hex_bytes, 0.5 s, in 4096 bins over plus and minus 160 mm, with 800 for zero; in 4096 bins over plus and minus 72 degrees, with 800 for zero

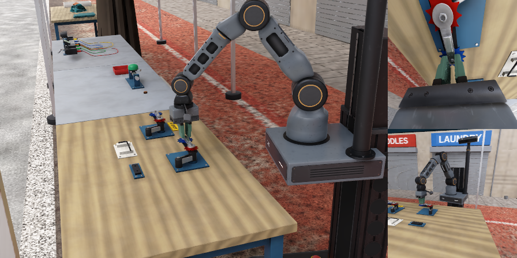R -57 614 1493, 0 100 0, -95 0 -32, 13. Base. Camera 698, -1 37 93, 100 4 0

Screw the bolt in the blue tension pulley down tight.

7FB803821801801756FFF800800800
